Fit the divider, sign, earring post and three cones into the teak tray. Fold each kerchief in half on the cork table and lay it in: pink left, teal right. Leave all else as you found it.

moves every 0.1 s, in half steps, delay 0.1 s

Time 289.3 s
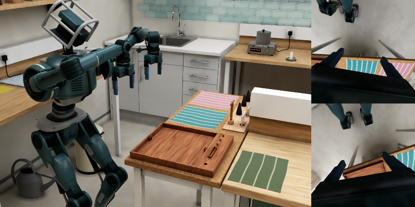C521 R463639656501600500557499582110e417595597 L498641722501600500557500582110e474596793

hold
B503501499
B512502498
B524505496
B536507493
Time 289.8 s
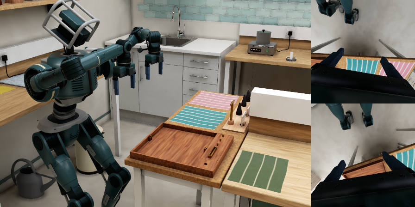C521 R467639654501600500557499582110e421595595 L502640720501600500558499582110e479596790

B545509491
B553510490
B559511489
B564512488
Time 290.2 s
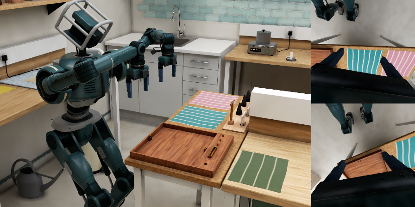C521 R486639642501600500560499580110e438595585 L523641707501600500560500580110e502596778

B564512488
B563512488
B559512489
B554511490
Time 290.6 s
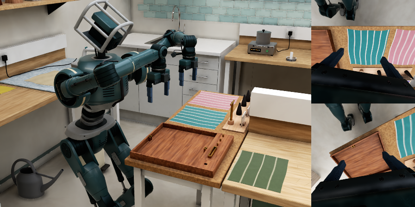C521 R510639627501600500563499578110e460595572 L549641690501600500563500578110e531596763

B546509491
B537507493
B526505495
B515502497
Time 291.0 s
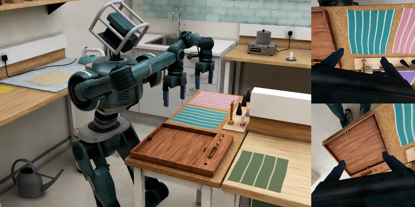C521 R524639617501600500564499576110e473595563 L565641680500600500565500576110e548596752

hold
hold
hold
hold
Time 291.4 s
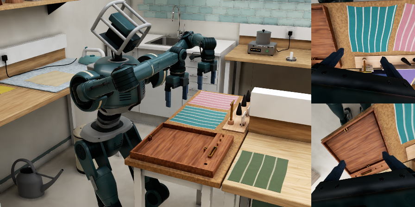C521 R524639617501600500565499576110e473595562 L565641679501600500565499576110e548596752

hold
hold
hold
R498502491
R496506481502500499492
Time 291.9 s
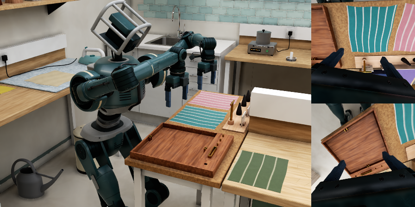C521 R525639616501600500565499576110e473595562 L566641679501600500565500576110e549596752

R496510464503498495500
R493512451504498493491
R492516445506498493500
R491516440506500493494
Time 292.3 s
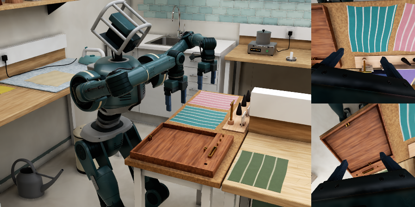C521 R523642606506600503563494577096e466599554 L566641679501600500565500576110e549596752

R492516439506500493500
R492516439506498493493
R491516440506498493500
R491516440504498491494
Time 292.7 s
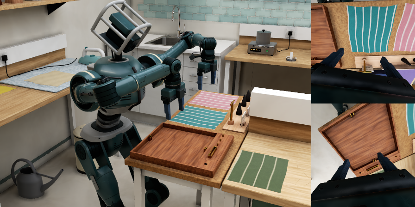C521 R521645593511599508562487577083e456605546 L566641679501600500565500576110e549596752

R492516439504498491500
R492516439506498493493
R491516440506498493500e451518480
R492516439506500493494
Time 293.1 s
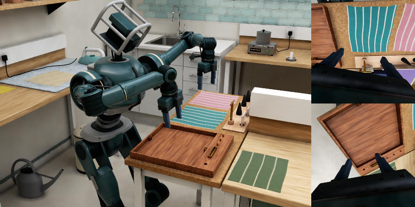C521 R520649580517598512560480578070e445610540 L566641679501600500565500576110e549596752

R492516439506500493500
R491516440506498493493
R491516440504498491500
R492516439504498491494
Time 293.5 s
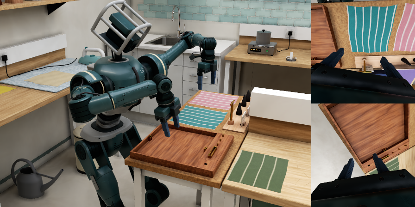C521 R518652566523596516558473577057e435616537 L566641679501600500565500576110e549596752

R491516440506498493500
R491516440506498493494
R492516439506500493500
R492516439506500491493
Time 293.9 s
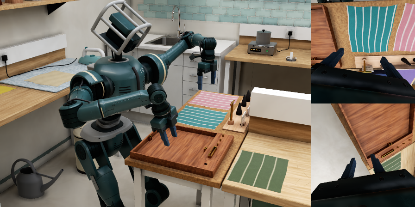C521 R516656553528594521555467577045e427620536 L566641679501600500565500576110e549596752

R491516440504498491500
R491514440504498493495
R493514443506498493500
R493514449506500493500
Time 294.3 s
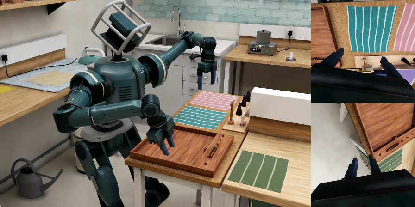C521 R514659540533591525552460576033e423624536 L566641679501600500565500576110e549596752

R495510462503500495500
R498506475
R499504487e498492501
R499502498500500500497e498494500
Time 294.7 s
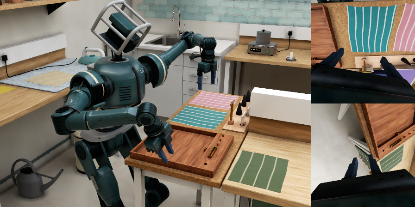C521 R513661534535590527551458575033e422624536 L566641679501600500565500576110e549596751

hold
R500500500
hold
hold
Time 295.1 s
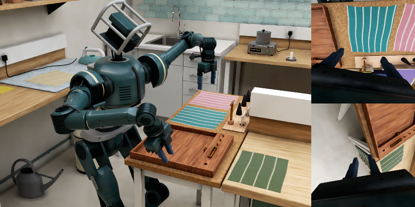C521 R513661534535590527551458575030e421624536 L566641679501600500565500576110e549596752

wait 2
L504500501500498500500
L511498505498494500500
L519498508496488499500
L524498512494484499500e493510511
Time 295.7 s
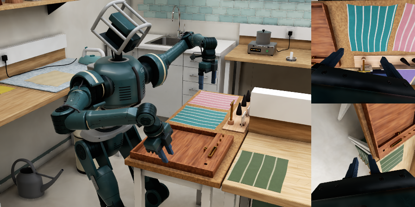C521 R513661534535590527551458575030e422624536 L568640680501600499561500579110e549597752

L531496516494478499500e489506514
L538496521495474497500e491514514
L544498525492472498500e492522517
L548500530492468498500e494524517
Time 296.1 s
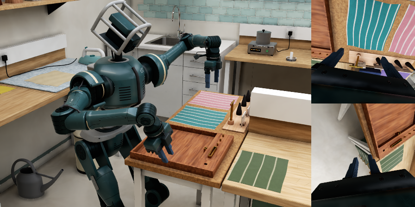C521 R513661534535590527551458575030e422624536 L576640684503600494546504589110e547600756

L552504533492466498500e494526517
L555508536492464500500e494530517
L556512540491460502500e496536516
L558516542491458502500
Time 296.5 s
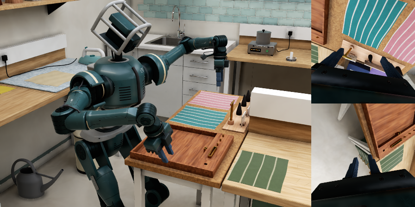C521 R513661534535590527551458575030e422624536 L588641692505599488519511597110e546607759

L558522542491458502500e502540509
L556528540493458504500e505540505
L555534537494458507500e508540502
L553538535496460507500e514536495
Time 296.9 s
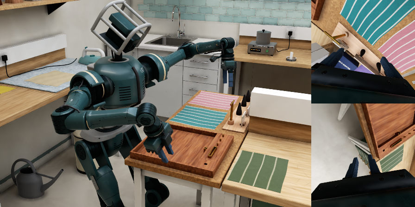C521 R513661534535590527551458575030e422624536 L600647701505598483487517598110e547616761

L552542531499462506500e518538492
L549542526503462507500
L548542522503464507500
L547542517504466507500e523526479
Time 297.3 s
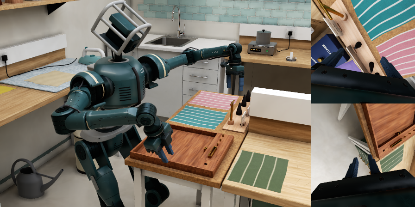C521 R513661534535590527551458575030e422625536 L611656707504599484459516590110e551624758

L544536514507466506500
L542530512511468505500
L543524510512470503500e530524468
L541518510513472499500
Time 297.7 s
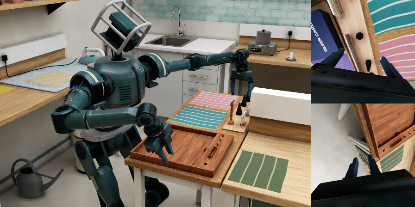C521 R513661534535590526551458575030e421624536 L621663709503600492438508578110e557630751

L540508513515472497500
L538504513517476498500
L536496513517476496500e520482474
L533488516516476493500
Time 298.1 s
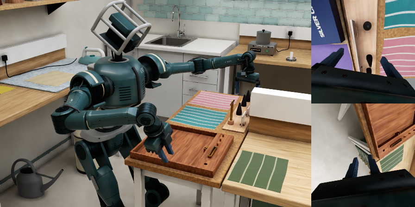C521 R513661534535590526551458575030e422624536 L629664712505600504424501565110e563631743

L532482522514478491500
L528482519514480493500
L525478518514482493500
L521476517514484493500
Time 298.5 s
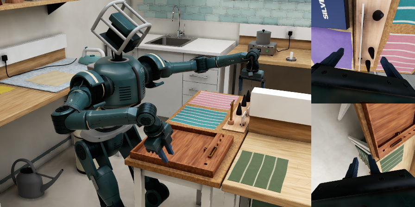C521 R513661534535590526551458575030e422624536 L635660716509598516415499552110e566629738

L518478519512486493500
L515480516510488494500
L509484512507490496500
L506488508505494495500
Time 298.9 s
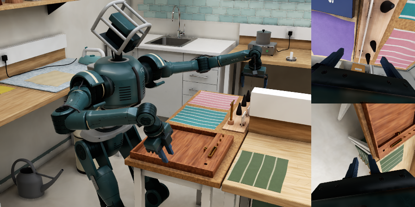C521 R513661534535590526551458575030e422624536 L638656720511596524410499544110e567628735

L505494505
hold
L500500500500498500500
hold
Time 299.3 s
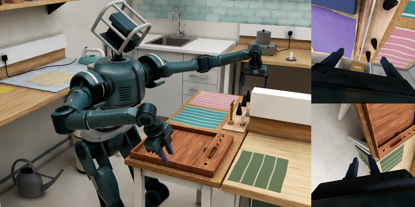C521 R513661534535590526551458575030e422624536 L639655720512596525409500543110e568627735

L500500500500500500500
L500500500500502500494
L500504500
L500508500500500500481
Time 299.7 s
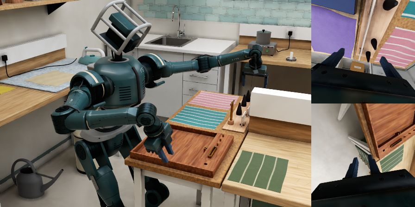C521 R513661534535590527551458575030e422624536 L639655720512596525410500543104e568627735

L500514500
L500520502500500500474
L500522502
L500524500500500500471
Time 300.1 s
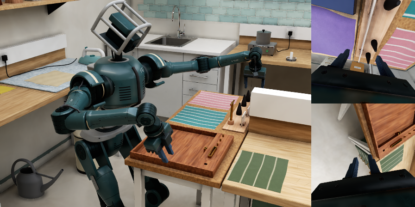C521 R513661534535590527551458575030e422624536 L639659720512596525410500543070e567629736

L500526498
L500526500500500500475
L500526500
L498526500500500500488
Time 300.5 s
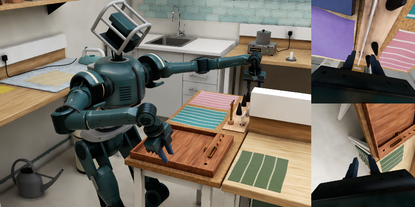C521 R513661534535590526551458575030e422624536 L639665720512596525410500543036e566630737

L500526500
L500524502
L500524502
L500520500
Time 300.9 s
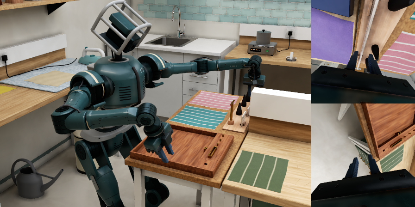C521 R513661534535590527551458575030e422624536 L639670720512596526410500543031e566631738

L500516498
L500510498
L500504500
hold
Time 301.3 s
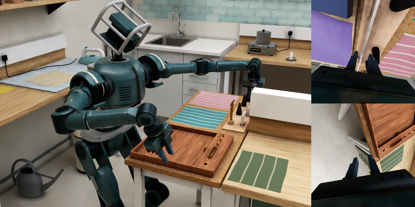C521 R513661534535590526551458575030e422624536 L639672720512596525410500543031e566632738

hold
L500500500
L500502500
L500514500
L500528502
L501540502
